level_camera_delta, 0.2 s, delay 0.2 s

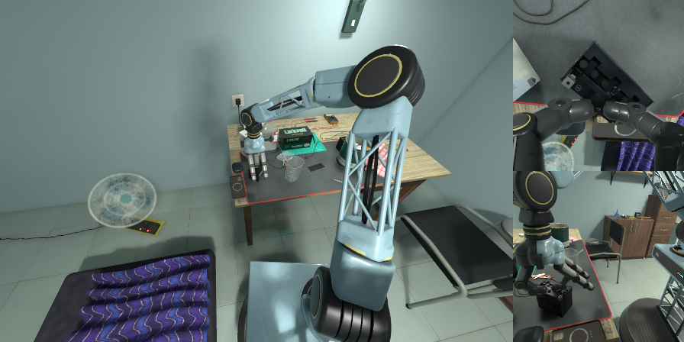R -12 659 652, 0 100 -2, 24 -2 -97, 10, tips 0 -18 158, 30 125 157, 0 16 160, -30 125 157. Base. Head 2 48. Camera 1498, 0 74 67, 100 0 0

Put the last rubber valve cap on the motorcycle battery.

R500500500500500500490t500505500i500499500m500494500r500499500 B500500500 E500500
